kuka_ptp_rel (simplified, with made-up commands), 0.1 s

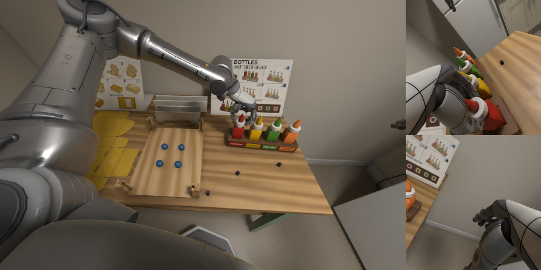R joints 53 105 -45 108 -87 59 -155, 537 -441 247, 0 0 -100, 100 0 0, 104, tips 9 -10 133, 25 112 135, 6 113 135, -11 113 131. L joints 101 52 -99 115 96 -30 5, 592 12 133, 1 1 -100, -25 97 1, 34, tips 14 -24 134, 26 -74 135, 7 -75 135, -11 -46 61. Torso joints 697. Base. Camera 127 22 534, 62 22 -75, 33 -94 0

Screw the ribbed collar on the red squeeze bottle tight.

R: PTP_REL {A1 -0.12, A2 0.15, A3 -0.06, A4 -0.02, A5 0.15, A6 -0.23, A7 -0.15}
L: PTP_REL {A1 -3.59, A2 -2.01, A3 6.48, A4 -5.24, A5 7.64, A6 -8.93, A7 -15.94}
L: GRIP(19.2)
